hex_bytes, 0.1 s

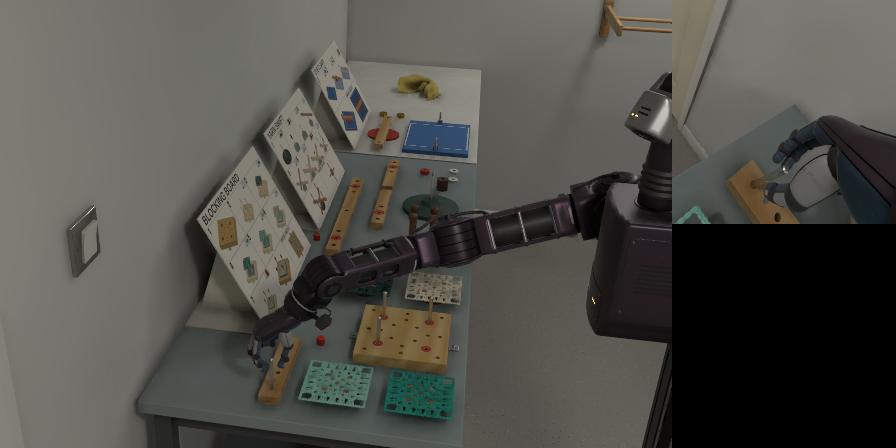R -95 913 1250, 0 100 0, -100 0 -9, 20, tips 12 23 104, 20 56 105, 6 56 105, -9 34 55, -18 33 50. Base. Camera 991, 1 44 90, 100 -3 0

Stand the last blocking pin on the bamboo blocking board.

800800800800800800D4380183F8007FB7BC8008017B27FF800800800800800800800800800
